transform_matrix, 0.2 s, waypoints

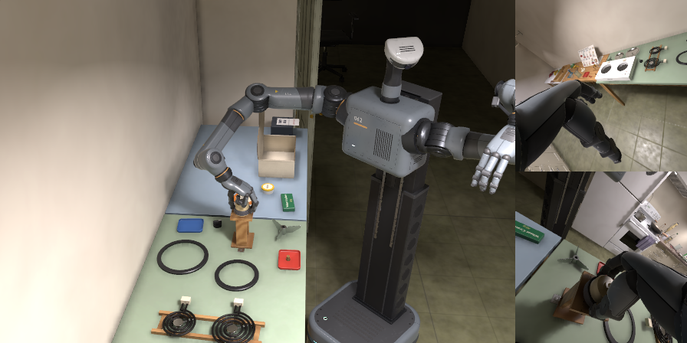R 536 -245 158, 0 0 -100, -52 86 0, 53, tips 13 11 124, 27 80 125, 6 81 125, -14 43 56. L 339 503 547, 0 0 -100, -100 0 0, 96, tips 17 13 122, 29 -106 123, 6 -107 125, -18 -107 121. Camera 1549 922 1250, -58 -62 -52, -73 68 0
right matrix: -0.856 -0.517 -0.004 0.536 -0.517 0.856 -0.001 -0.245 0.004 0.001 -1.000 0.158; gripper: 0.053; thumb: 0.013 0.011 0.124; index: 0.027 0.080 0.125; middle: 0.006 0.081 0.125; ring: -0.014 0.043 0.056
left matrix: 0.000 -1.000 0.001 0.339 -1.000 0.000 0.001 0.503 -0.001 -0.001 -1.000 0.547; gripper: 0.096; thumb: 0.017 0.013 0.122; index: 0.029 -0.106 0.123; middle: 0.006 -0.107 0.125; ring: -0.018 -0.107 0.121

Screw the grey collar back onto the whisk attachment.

right matrix: -0.863 -0.505 -0.003 0.537 -0.505 0.863 -0.001 -0.246 0.003 0.001 -1.000 0.158; gripper: 0.055; thumb: 0.014 0.011 0.123; index: 0.027 0.082 0.125; middle: 0.006 0.083 0.125; ring: -0.013 0.043 0.056
left matrix: 0.001 -1.000 0.001 0.340 -1.000 -0.001 0.001 0.502 -0.001 -0.001 -1.000 0.547
